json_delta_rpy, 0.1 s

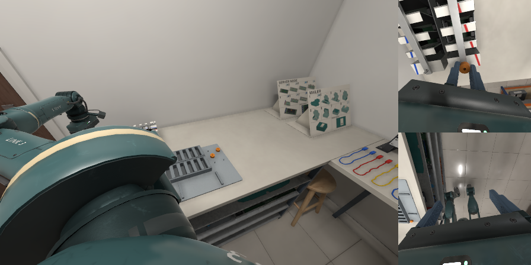R 398 -124 312, 0 0 -100, 0 -100 0, 110. L -35 759 134, 0 0 -100, -61 -79 0, 23. Base. Head 54 36. Camera 81 71 540, 48 65 -59, 81 -59 0

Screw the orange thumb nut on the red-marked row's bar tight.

{"left": {"rotation": {"roll": 0.0, "pitch": 0.0, "yaw": -12.0}, "grip": 0.00}}
